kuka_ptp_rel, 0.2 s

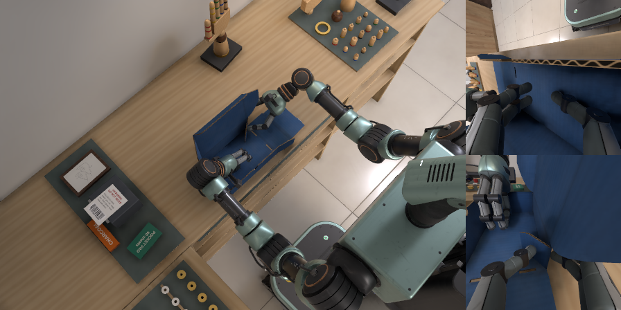R joints 24 3 71 65 -81 5, 594 -61 49, 22 87 -45, 98 -20 10, 21, tips 0 -20 145, 12 18 146, -12 18 146. L joints 21 -5 85 37 -104 -84, 514 53 27, -4 -65 -76, 9 75 -65, 28, tips 0 21 143, 12 -25 146, -12 -25 147. Torso joints 682. Base. Camera 158 432 1402, 27 -26 -93, -71 -71 -1

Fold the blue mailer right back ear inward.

R: PTP_REL {A1 -0.03, A2 0.96, A3 -0.02, A4 0.94, A5 -0.27, A6 -0.18}
R: GRIP(31.7)
R: SET_thumb({thumb_x 0.0, thumb_y -4.7, thumb_z 0.2})
R: SET_index({index_x 0.0, index_y 3.1, index_z -0.1})
R: SET_middle({middle_x 0.0, middle_y 3.3, middle_z 0.1})
L: GRIP(71.0)
